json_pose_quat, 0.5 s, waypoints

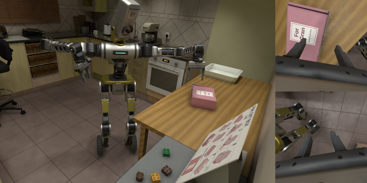R 300 -244 152, 0 26 -97, 86 -49 -13, 50. L 368 519 175, 24 1 -97, -47 -88 -13, 80. Base. Camera 1424 -143 611, -88 20 -44, 19 98 7
{"right": {"position": [0.300, -0.244, 0.152], "rotation": [0.113, -0.860, -0.494, -0.065], "gripper": 0.050}, "left": {"position": [0.368, 0.519, 0.175], "rotation": [0.036, -0.961, 0.247, -0.116], "gripper": 0.080}, "base": [0.000, 0.000, 0.000]}

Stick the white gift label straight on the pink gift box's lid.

{"left": {"position": [0.353, 0.491, 0.198], "rotation": [0.057, -0.959, 0.249, -0.121]}}
